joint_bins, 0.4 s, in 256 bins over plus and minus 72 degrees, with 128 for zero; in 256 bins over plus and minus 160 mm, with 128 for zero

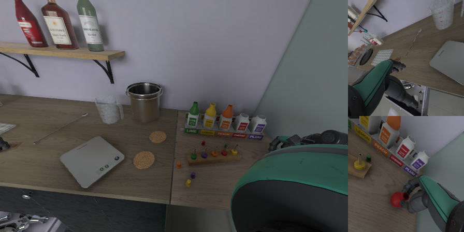R joints -30 18 83 118 54 -85 -12, 133 -642 59, 0 0 -100, 77 -64 0, 18, tips 15 32 124, 24 65 125, 7 64 125, -10 40 64, -21 39 58. L joints 47 21 -15 104 22 -102 19, 572 207 154, 0 0 -100, -100 0 0, 96, tips 15 12 123, 21 -106 124, 4 -106 125, -13 -107 122, -28 -104 102. Torso joints 262. Base. Head -36 29. Camera 121 -53 474, 66 -51 -56, -58 -81 6

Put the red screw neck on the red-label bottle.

127 147 133 121 142 117 123 6 128 129 127 128 126 128 128 127 128 128 128 126 128 128 126 128 128 128 128 128 128 128 255 128 128 128 128 128 128 128 128 128 128 128 128 128 128 128 128 128 128 128 128 128
